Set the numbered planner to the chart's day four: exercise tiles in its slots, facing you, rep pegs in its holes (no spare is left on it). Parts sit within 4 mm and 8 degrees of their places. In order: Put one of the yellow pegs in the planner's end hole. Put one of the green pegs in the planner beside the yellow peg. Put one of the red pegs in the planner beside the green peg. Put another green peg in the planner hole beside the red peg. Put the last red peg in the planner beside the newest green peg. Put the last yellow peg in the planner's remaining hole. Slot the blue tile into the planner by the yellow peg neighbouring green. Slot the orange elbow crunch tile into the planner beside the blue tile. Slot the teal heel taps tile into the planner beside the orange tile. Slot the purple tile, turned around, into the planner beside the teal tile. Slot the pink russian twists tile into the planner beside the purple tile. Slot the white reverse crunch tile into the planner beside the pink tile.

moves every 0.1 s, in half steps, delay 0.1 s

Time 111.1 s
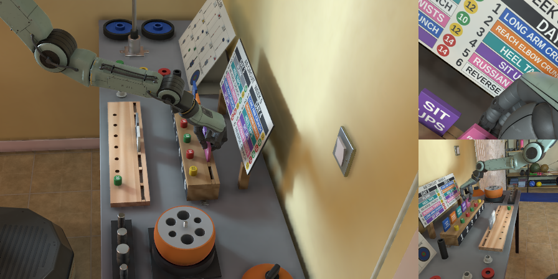C539 R522778594503600500599497514003t519546648i530567650m508568649r486551567e408703596

hold
hold
hold
R499500498
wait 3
Rt501509497i499495498m500496498
Rt499500500i500499500m500499500
Rt500499500i500501500m500501500
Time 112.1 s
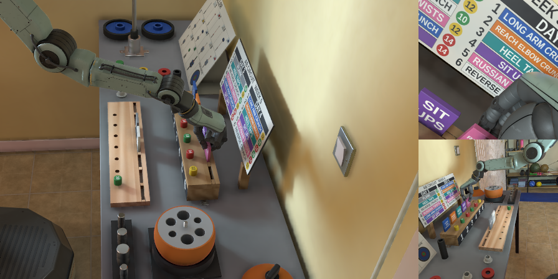C539 R522778593503600500599497514003t519546648i531568650m508568649r486551567e408703596

hold
Rt500500499i500501500m500501500
Rt500499500i500501500m500501500
Rt500495500i500505500m500505500r500500501
Rt500490500i500508500m500509500r500498506
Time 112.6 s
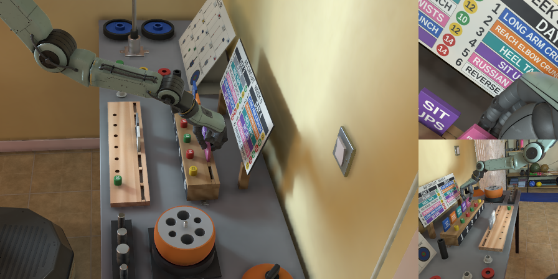C539 R522778593503600500599497514008t519543649i531570650m508570650r486551567e408703596

Ri500508500r500499506
Rt501495500m500504500r500499506
Rr500499506
Rr500499506
R500494500
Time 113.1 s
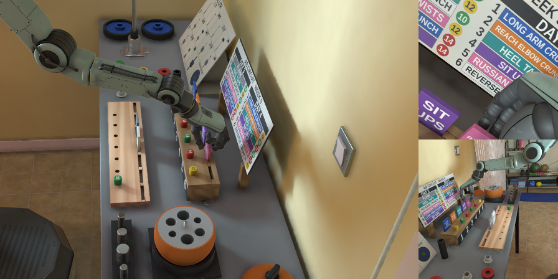C539 R522778593503600500599497514025t520534649i531578650m508578650r486549576e408703596

R500484500
R498472501
R498456501
R484452507
R457462517
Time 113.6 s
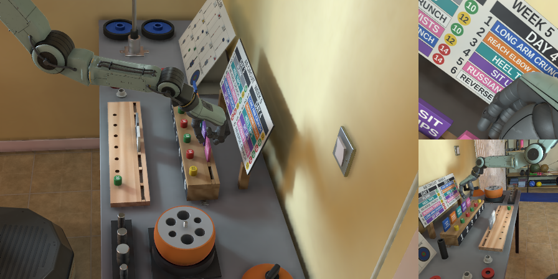C539 R521770594504600500599496514025t520534649i531578650m508578650r486549579e406705596

R435476525
R419492530
R408508535500498504500
R405516536
R406514536
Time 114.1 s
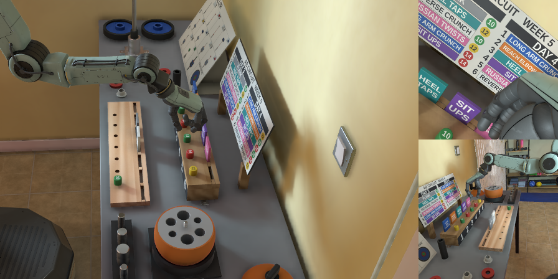C539 R501767601503600500599497514025t520534649i531578650m508578650r486549579e387716600

R406514536502498504500
R406516536500498504500
R406520536
R411526536
R425536529502498504500
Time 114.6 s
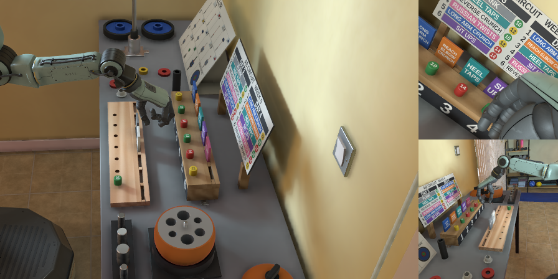C539 R475771611501600500599499515025t520534649i531578650m508578650r486549579e362724604

R445544520
R470540511
R489532505
R498516501500500500500
R500504500
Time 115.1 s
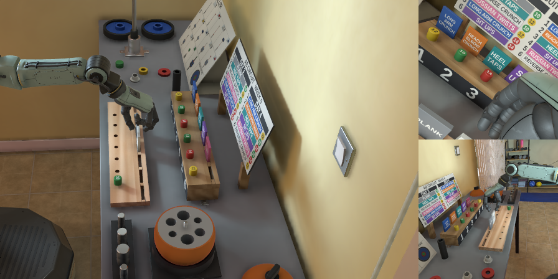C539 R464781615500600500599500516025t520534649i531578650m508578650r486549579e349725605

hold
hold
R500512500t500502500i500497500m500498500
R500524500t500505500i500494500m500495500
R500532500
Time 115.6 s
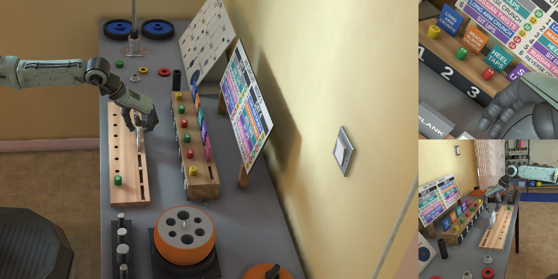C539 R464783615500600500599500516023t520535649i531577650m508577650r486549579e349725605

R500532500t500504500i500494500m500495500
R500524500t500504500i500494500m500495500
R500514500t500504500i500494500m500495500
Rt499504500i500494500m500495500
Rt499504500i500494500m500495500
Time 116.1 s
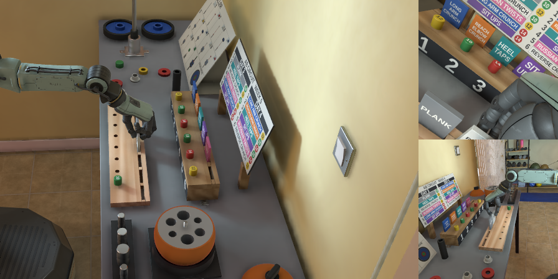C539 R464789615500600500599500516008t520542649i531568650m508569650r486549579e349725605

Rt500499500i500499499m500495500
Rm500494500
Rt501509497i499494498m500498498
Rt501518495i498491498m499496497r500500497
Rt502524493i498489497m499494496
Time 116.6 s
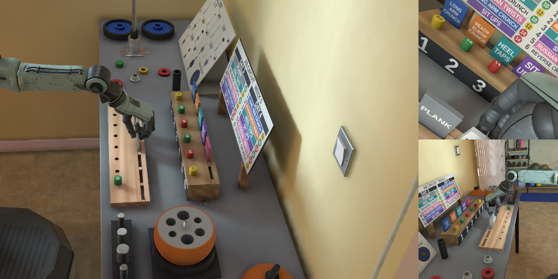C539 R464789615500600500599500516004t520541649i531565650m509565650r486549579e349725605

R500498500t502521493m499492496r500500496
R500490500i497489496r500500497
R500478500r500500497
R503464501i497488495r500500497
R507452501r500501497
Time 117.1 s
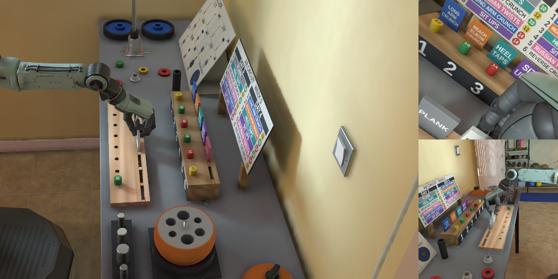C539 R464786615500600500599500516003t519544649i530565651m508566650r486549574e349725605

R523434503
R538422502r500501497
R553428487
R566442466r500501497
R569462445
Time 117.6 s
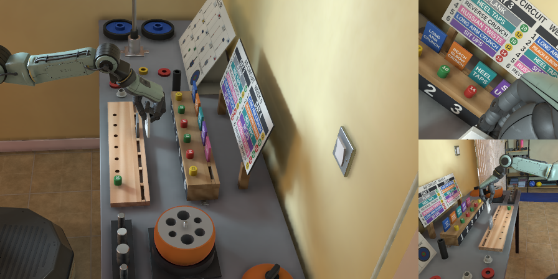C539 R474768613500600500599500516002t519544649i531564650m508566650r486550569e358725604

R567480430
R567492424
R564498423
R563500421
R563500421
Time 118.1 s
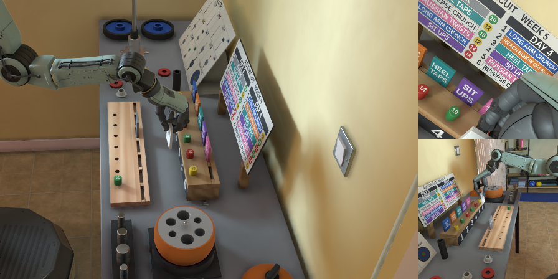C539 R493764593499600500599500516002t519544649i531564650m508566650r486551568e379719599

R566498422
R568498428
R573498443
R576500459
R570506480
